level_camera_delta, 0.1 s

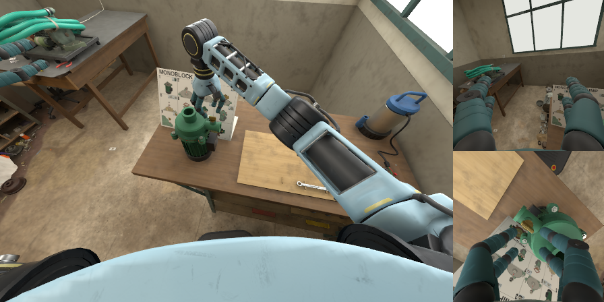R -62 385 425, 0 100 1, -89 1 -47, 34, tips 19 -25 131, 19 25 131, -19 26 131, -19 -25 131. L -455 147 320, -12 7 99, 98 14 11, 112, tips 19 66 131, 19 -66 131, -19 -66 131, -19 66 131. Base. Camera 674, 0 84 53, 100 0 0

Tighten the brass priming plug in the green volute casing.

R500503501500499500499t500500500i500500500m500500500r500500500 L500500500i500500500m500500500 B500500500
